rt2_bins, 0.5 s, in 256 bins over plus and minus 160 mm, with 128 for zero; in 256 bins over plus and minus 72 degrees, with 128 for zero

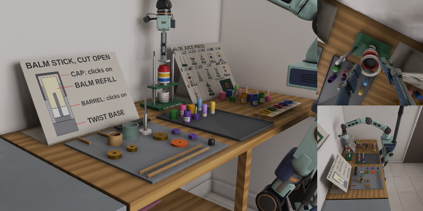R 663 202 232, -3 2 -100, 64 -77 -3, 55. Base. Camera -415 1438 441, 64 -72 -26, -74 -67 1

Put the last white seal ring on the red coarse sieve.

0 128 128 121 128 128 128 168 128 128 128
